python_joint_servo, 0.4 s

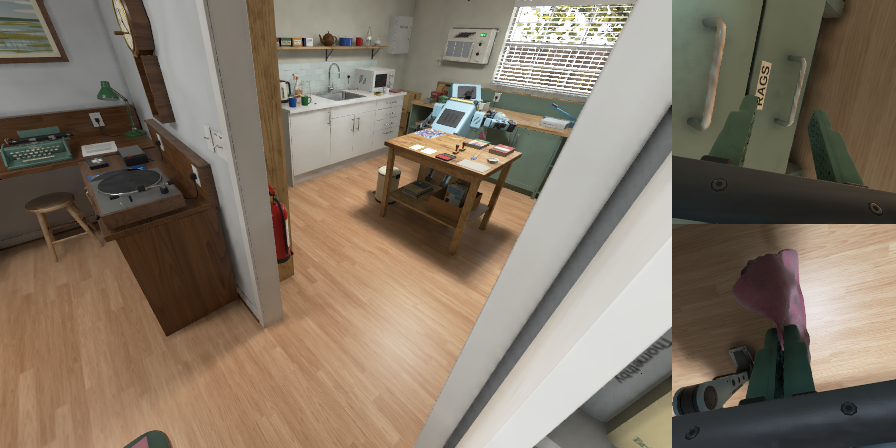R joints 122 49 -70 127 -90 103 -104, 462 -201 667, -1 0 -100, 1 -100 0, 3. L joints 39 43 -43 113 0 -35 -34, 467 181 358, 65 -35 -67, -72 -1 -69, 43. Torso joints 119. Base. Camera -3143 -1540 1604, 56 61 -57, 75 -66 3
right.servo_j([2.124, 0.858, -1.221, 2.211, -1.565, 1.801, -1.819])
right.gripper.move(0.003)
left.servo_j([0.673, 0.752, -0.756, 1.976, -0.006, -0.613, -0.593])
left.gripper.move(0.043)
torso.move(0.119)
base.move(0.000, 0.000, 0.000)

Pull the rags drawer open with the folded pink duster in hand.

right.servo_j([2.122, 0.855, -1.149, 2.255, -1.548, 1.849, -1.779])
right.gripper.move(0.000)
left.servo_j([0.664, 0.761, -0.731, 2.029, -0.022, -0.635, -0.594])
torso.move(0.078)
